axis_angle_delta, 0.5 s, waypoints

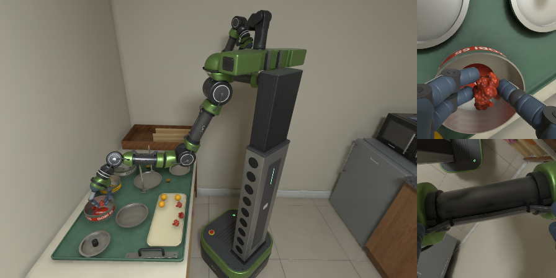R 276 -195 1514, 0 0 -100, 100 0 0, 126, tips 0 -75 146, 12 74 147, -12 74 147. L 271 794 928, -3 17 -98, -13 98 18, 18, tips 0 18 146, 12 -16 146, -12 -19 148. Base. Camera -605 895 1697, 65 -59 -48, -66 -75 3

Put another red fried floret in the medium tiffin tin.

right position: 0.0 0.0 0.0; rotation: 0.58 -0.81 0.06 0.1
left position: 2.0 2.8 0.5; rotation: 0.95 -0.09 0.29 1.4; gripper: 0.4; thumb: 0.0 -0.5 -0.1; index: 0.0 0.2 0.0; middle: 0.0 0.5 -0.1
base: 0.0 0.0 0.0
